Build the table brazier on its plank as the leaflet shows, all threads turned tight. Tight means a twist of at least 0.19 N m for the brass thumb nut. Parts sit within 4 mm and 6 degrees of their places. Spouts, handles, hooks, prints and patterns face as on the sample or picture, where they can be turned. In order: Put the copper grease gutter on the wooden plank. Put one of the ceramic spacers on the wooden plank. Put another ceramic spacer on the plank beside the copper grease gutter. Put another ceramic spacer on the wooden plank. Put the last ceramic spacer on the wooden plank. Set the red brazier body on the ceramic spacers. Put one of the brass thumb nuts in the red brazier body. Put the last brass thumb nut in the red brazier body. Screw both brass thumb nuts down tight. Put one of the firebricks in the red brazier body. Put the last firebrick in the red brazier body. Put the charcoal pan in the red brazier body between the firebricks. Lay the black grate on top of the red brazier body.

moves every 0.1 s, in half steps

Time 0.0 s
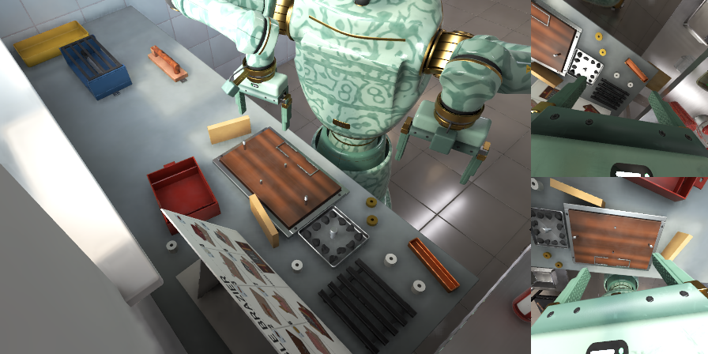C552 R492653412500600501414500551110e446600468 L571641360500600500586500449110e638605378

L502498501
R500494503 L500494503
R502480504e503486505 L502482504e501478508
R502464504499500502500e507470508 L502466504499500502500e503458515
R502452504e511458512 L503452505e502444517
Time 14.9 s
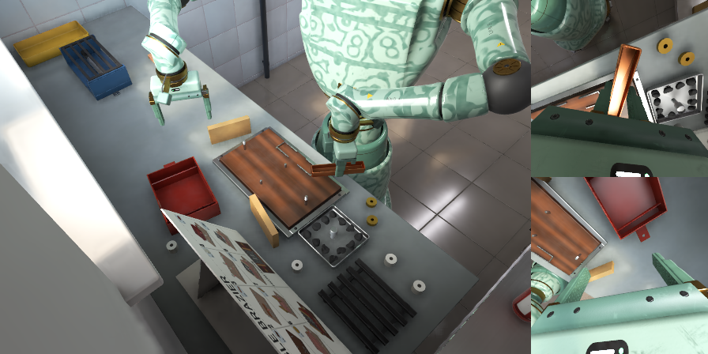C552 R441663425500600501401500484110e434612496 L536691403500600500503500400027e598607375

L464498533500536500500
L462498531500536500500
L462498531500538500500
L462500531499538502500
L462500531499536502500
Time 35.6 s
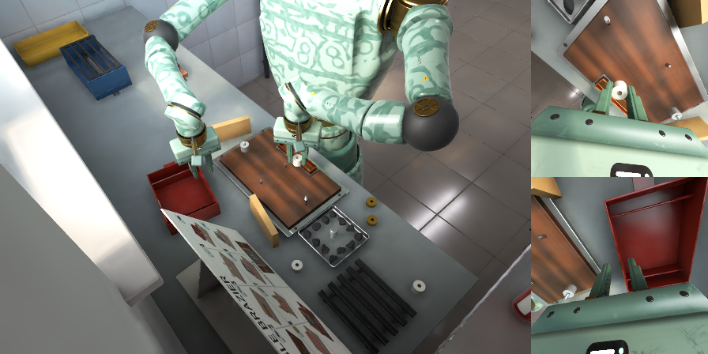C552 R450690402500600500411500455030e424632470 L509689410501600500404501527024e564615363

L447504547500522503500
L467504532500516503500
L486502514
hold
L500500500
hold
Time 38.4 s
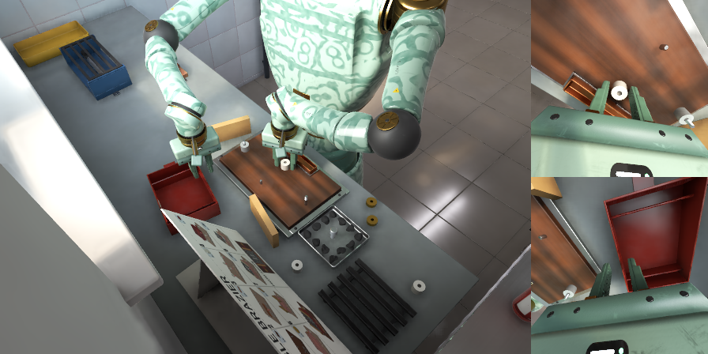C552 R450690402500600500411500455030e424632470 L503702416500600499407500536035e552625367

L502500501
L502496501
L500478503
L502462497
L518452474500504500500
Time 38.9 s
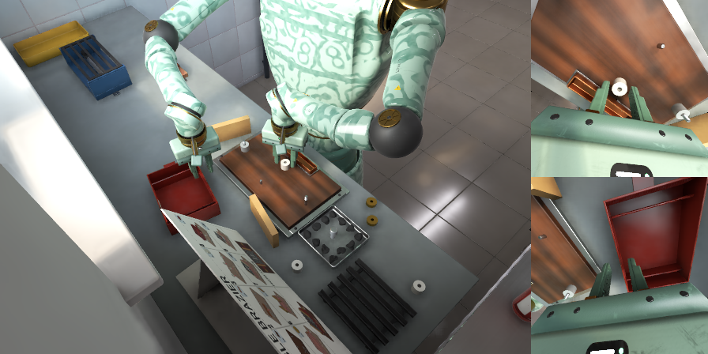C552 R450690402500600500411500455030e424632470 L503698416500600499407500536035e553622367

L540452450500506500508
L556464432500508500500
L564478423500508500500
L567486418498508499500
L569492417500508497500
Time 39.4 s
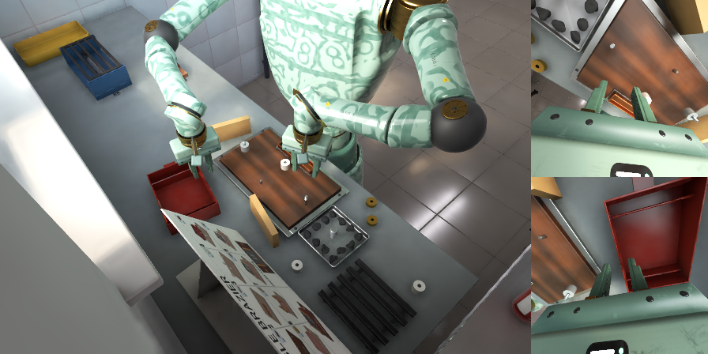C552 R450690402500600500411500455030e424632470 L518689397499600499409499542043e578615362

L567496418501508498500
L569498417500508500500
L569500417498506499500
L569500417498506499500
L567502418498508499500
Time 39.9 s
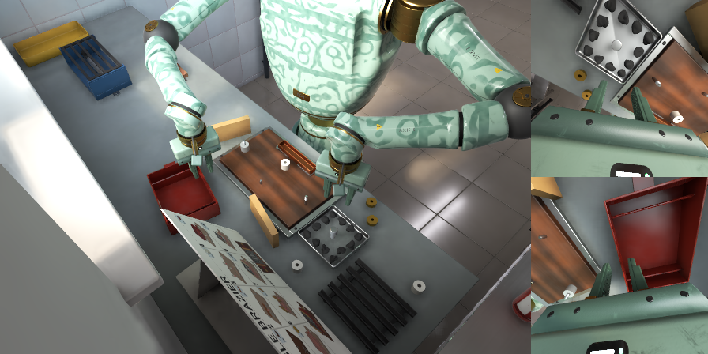C552 R450690402500600500411500455030e424632470 L535689375499600500412499548043e605612367

L567504418498508499500
L567506418500508500500
L567508418500506500500
L567510418498506499500
L567510418500506497500
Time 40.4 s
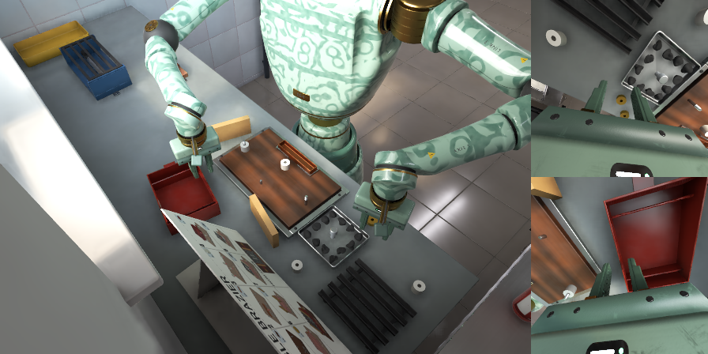C552 R450690402500600500411500455030e424632470 L553691352499600500416499554043e619612374

L565510419500506500500
L566512420500506500500
L564516426498506499500
L558516434498506499500e497498498
L543514452
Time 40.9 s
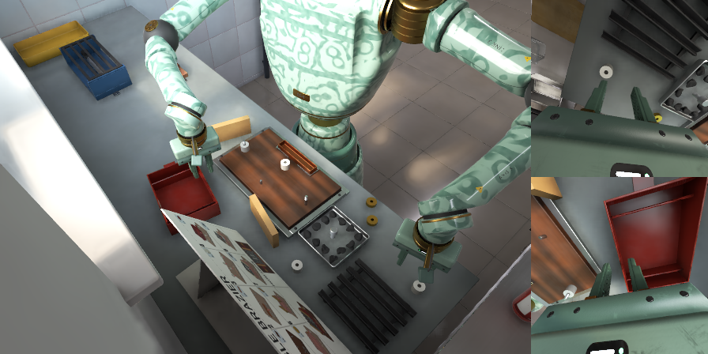C552 R450690402500600500411500455030e424632470 L570695332500600501419499558043e621612375

L526510470
L513506487498502499500
hold
hold
hold
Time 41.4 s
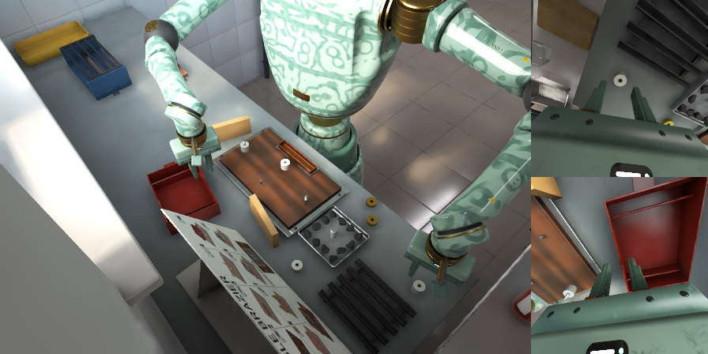C552 R450690402500600500411500455030e424632470 L574696327500600500419500559043e621612375

hold
hold
L500514500
L498530499
L497536498
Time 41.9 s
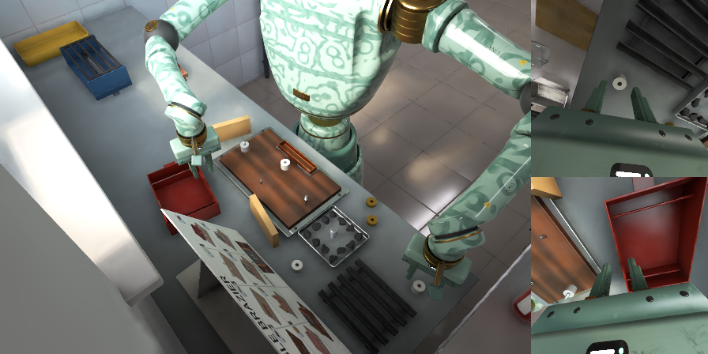C552 R450690402500600500411500455030e424632470 L574701327500600500419500559043e619613374

L498534499
L500530500
L500524500
L500514500
hold
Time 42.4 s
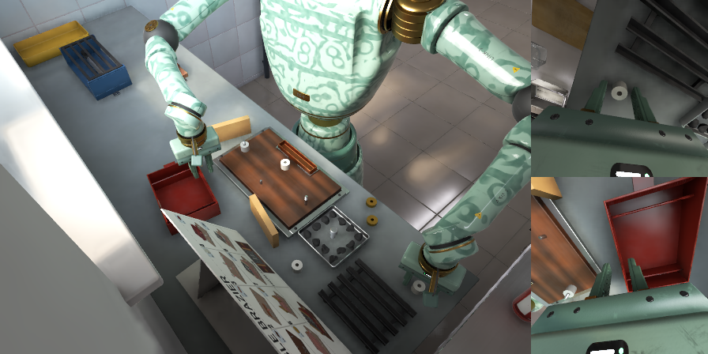C552 R450690402500600500411500455030e424632470 L573707327500600500419500559043e617616373

hold
L500498503500500503460
L502498501502500501460
L500498500500500500472
hold
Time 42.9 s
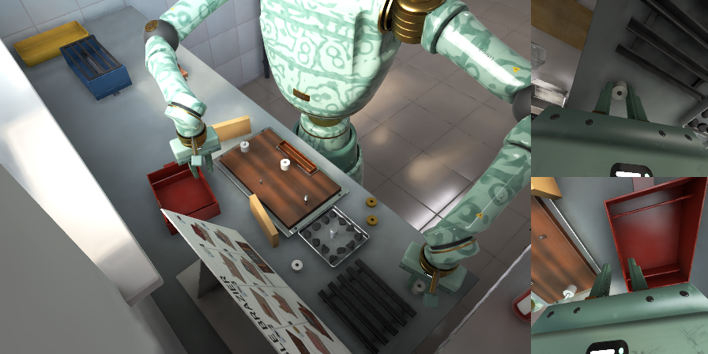C552 R450690402500600500411500455030e424632470 L573707327500600500419500559024e617616373

L499494502
L502478501
L496462505
L476458524
L451464548
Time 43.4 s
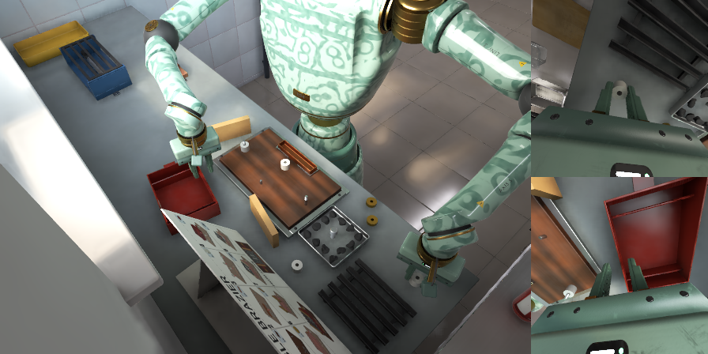C552 R450690402500600500411500455030e424632470 L570700330499600500419500559024e619614374

L435472566
L426478574
L423480574500498500500e478492485
L422478576
L422478576
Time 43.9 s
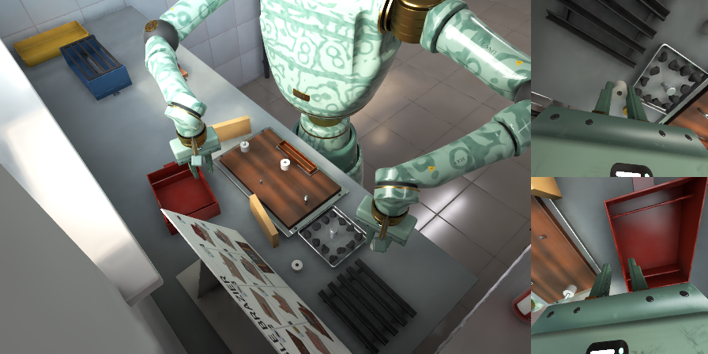C552 R450690402500600500411500455030e424632470 L550694350500600499419500558024e616612372

L422478576
L422476576
L422476576
L422476576502500501500
L425476576e425490476
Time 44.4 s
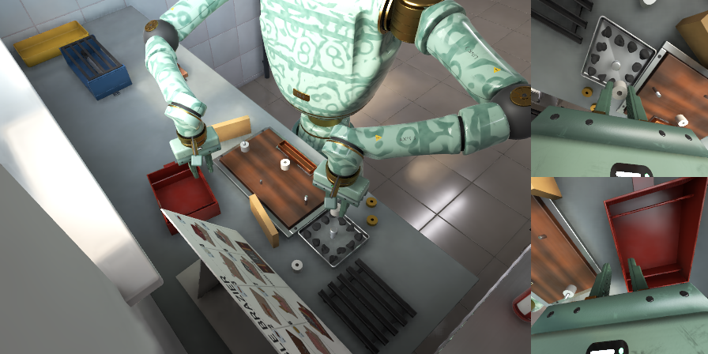C552 R450690402500600500411500455030e424632470 L529688370500600500419500558024e601612365

L427476572e421486478
L433478565
L449486549
L466494529
L484498513
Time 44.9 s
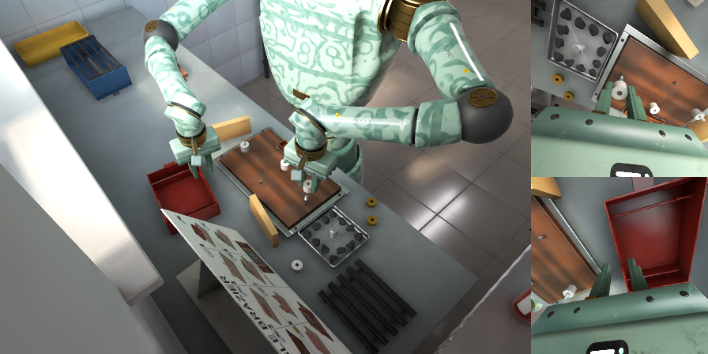C552 R450690402500600500411500455030e424632470 L516684383500600500419500558024e583610361

hold
L500498500
hold
L500502500
L500514500
L499526502
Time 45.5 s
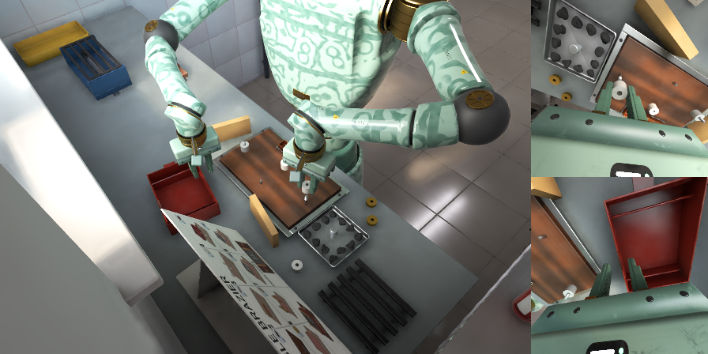C552 R450690402500600500411500455030e424632470 L515686383500600500419500558024e582611361

L499532502
L500530500
L500520500
L502510501
L502506501
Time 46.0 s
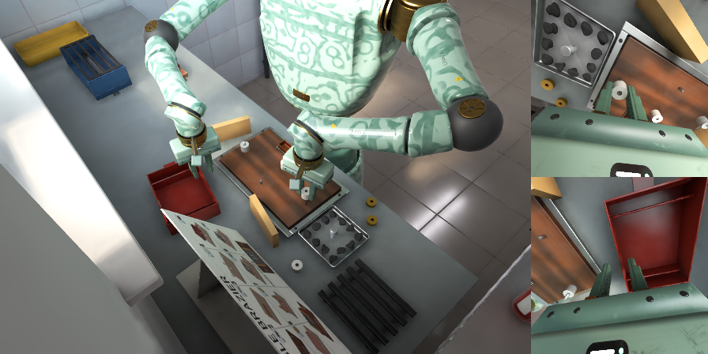C552 R450690402500600500411500455030e424632470 L515692383500600500419500558024e581615362

L500508503
L499508502
L500506500
hold
hold
hold
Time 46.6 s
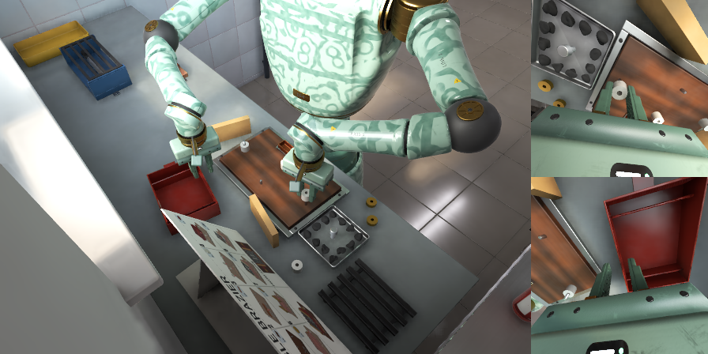C552 R450690402500600500411500455030e424632470 L515694383500600500419500558024e581616362

L502508501
L502520501
L500528503
L499530502
L500538500
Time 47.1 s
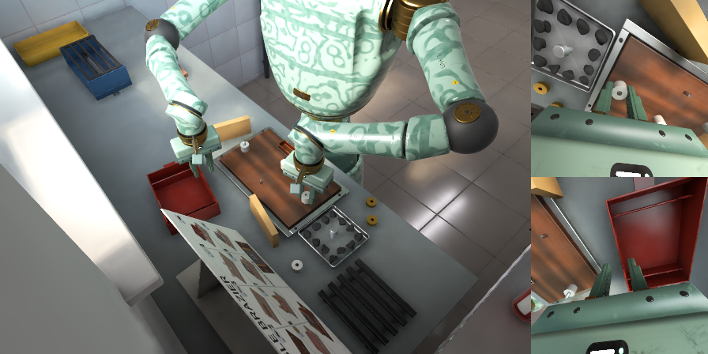C552 R450690403500600500411500455030e424632470 L515699383500600500419500558024e581618362

L500538500503500500512
L502512501
hold
hold
L500496500
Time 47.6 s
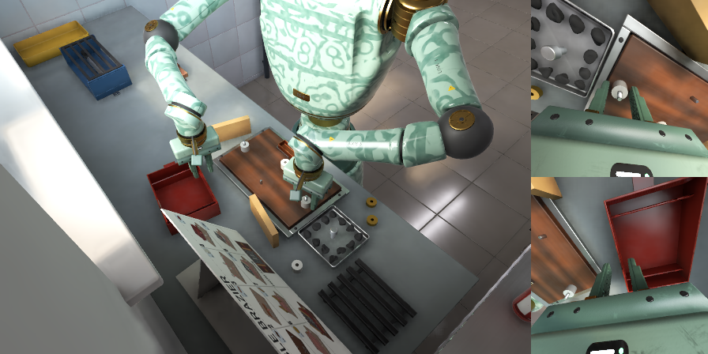C552 R450690402500600500411500455030e424632470 L515702383500600500419499558036e580621363

L500480500
L498460496500498500500
L497448472500488500500
L496446443500478500508
L493460418500470500500
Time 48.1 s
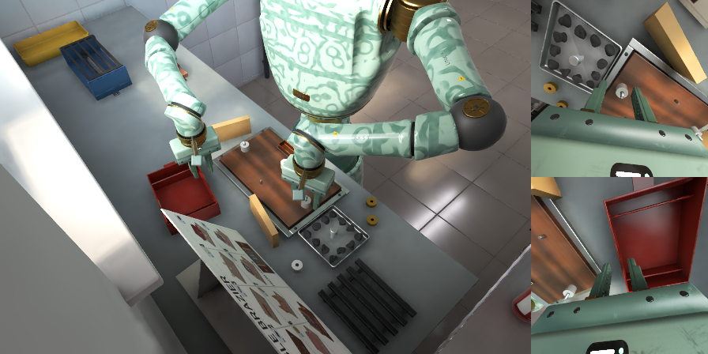C552 R450690402500600500411500455030e424632470 L514691375499600500413499549044e583615362

L490480403500468500500
L485498396500466500500
L482512397498466499500
L479522404498468499500e460508499
L479528417498472499500
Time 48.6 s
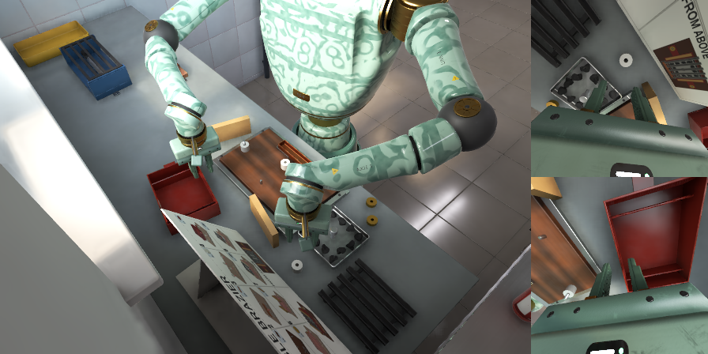C552 R450690402500600500411500455030e424632470 L510692348500600501402500520044e579614362

L483526441499478502500
L487520464499486502500
L494510485497492500500
L497504498
hold
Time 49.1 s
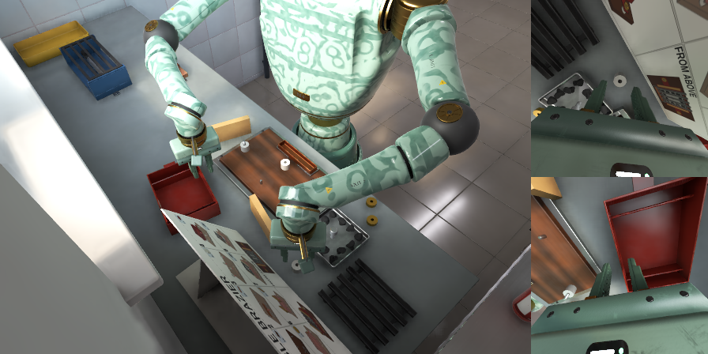C552 R450690402500600500411500455030e424632470 L507696341500600500401500511044e573617362

hold
L500514500
L500530500
L500538500
L500536500
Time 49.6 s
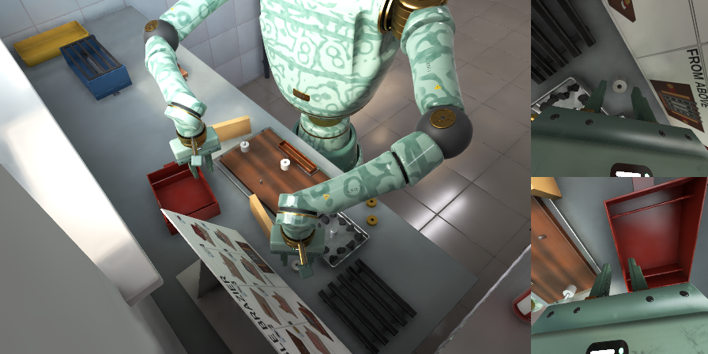C552 R450690402500600500411500455030e424632470 L507702341500600500401500511044e572620363

L500530500500500500500
L500522503
L502512501
hold
hold
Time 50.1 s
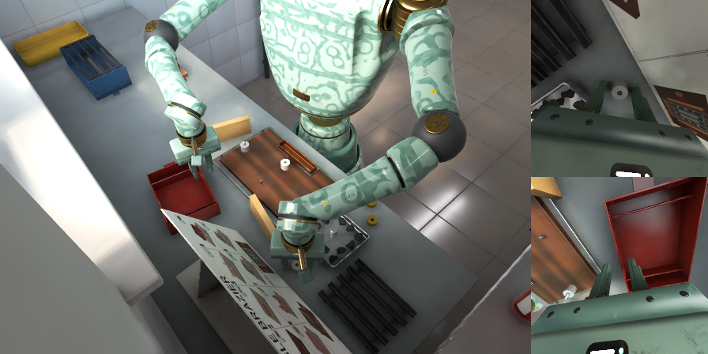C552 R450690402500600500411500455030e424632470 L507707341500600500401500511044e570623363

L500498500500500500460
L500498500500500500460
L499498502500500500462
hold
L502496501
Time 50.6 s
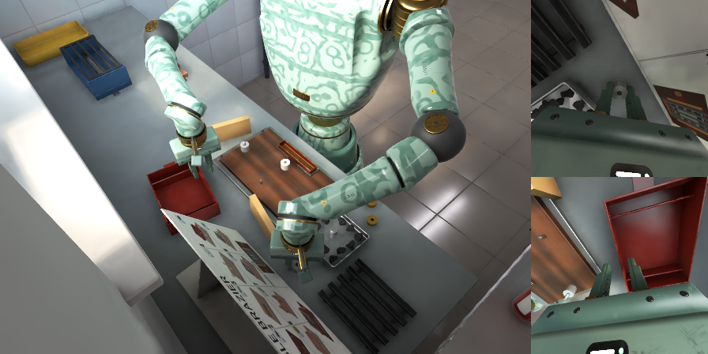C552 R450690402500600500411500455030e424632470 L507707341500600500401500511023e570623363

L502482501
L499462502
L494444511500498500500
L489432524500494500500e508458493
L485426544500492500500e508452493
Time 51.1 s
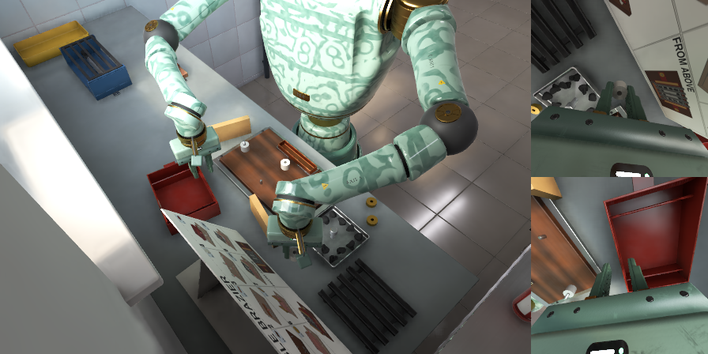C552 R450690402500600500411500455030e424632470 L505694345499600500400500508023e572617362

L483430560501490498500e504454495
L479444575501486498500
L474460587501484498500
L471476594502482501500
L467490596502480501500
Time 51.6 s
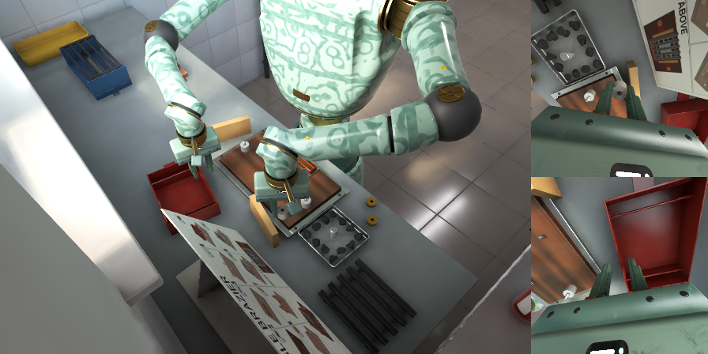C552 R450690402500600500411500455030e424632470 L499683366499600500400499494023e570608361

L465502595500478500500
L464510594501478498500
L464516591502476501500
L465518589502474501500
L467520584502472501500e437500519
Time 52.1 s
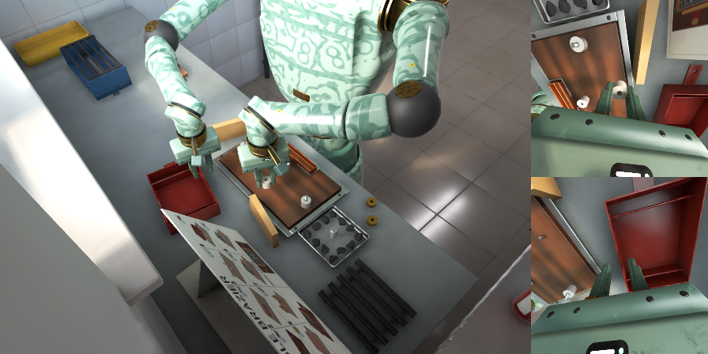C552 R450690402500600500411500455030e424632470 L489686391500600500404500471023e555608364

L472520574500474500500
L481514556500482500500
L491508537500488500500
L498504519
L501502506502498501500
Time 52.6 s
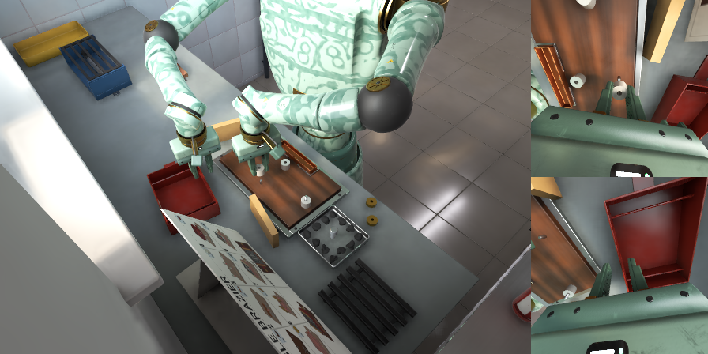C552 R450690402500600500411500455030e424632470 L486689402500600500409500459023e545608368

hold
hold
L502512501
L500528503498500499500
L500534503
